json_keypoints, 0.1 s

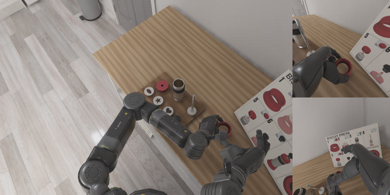R 499 58 1161, 41 71 -58, 87 -50 0, 96, tips 15 -12 123, 24 105 124, 6 106 125, -10 40 66, -21 39 59. L 573 148 920, 59 -33 -74, -49 -87 0, 39, tips 15 -9 124, 15 -80 125, 6 -45 63, -10 -43 56, -22 -42 51. Base. Camera 224 -10 1804, 16 47 -87, 84 -52 -13
{"right": {"points": [450.0, -27.1, 1230.1, 448.3, 86.8, 1160.9, 549.0, 29.3, 1161.0], "thumb": [15.0, -12.3, 123.0], "index": [23.7, 105.4, 124.3], "middle": [6.1, 106.3, 125.3], "ring": [-10.1, 39.8, 66.4], "little": [-21.1, 38.8, 59.4]}, "left": {"points": [502.2, 187.6, 1009.0, 558.4, 122.7, 920.2, 587.0, 173.8, 920.2], "thumb": [14.7, -9.1, 124.4], "index": [15.1, -80.1, 125.5], "middle": [6.2, -45.2, 62.8], "ring": [-10.1, -43.2, 55.8], "little": [-21.9, -41.7, 51.1]}, "base": [0.0, 0.0, 0.000]}

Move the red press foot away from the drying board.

{"right": {"points": [450.5, -27.1, 1230.3, 448.7, 86.8, 1161.1, 549.4, 29.3, 1161.0], "thumb": [14.9, -12.0, 123.1], "index": [23.1, 105.6, 124.3], "middle": [5.9, 106.3, 125.3], "ring": [-10.2, 39.9, 66.1], "little": [-21.6, 38.5, 59.9]}, "left": {"points": [484.6, 178.9, 985.7, 541.4, 117.7, 896.9, 564.3, 154.1, 896.9], "thumb": [16.1, -31.1, 122.1], "index": [17.1, -58.8, 122.2], "middle": [6.3, -44.5, 62.6], "ring": [-10.2, -43.5, 55.6], "little": [-21.4, -41.1, 51.2]}}
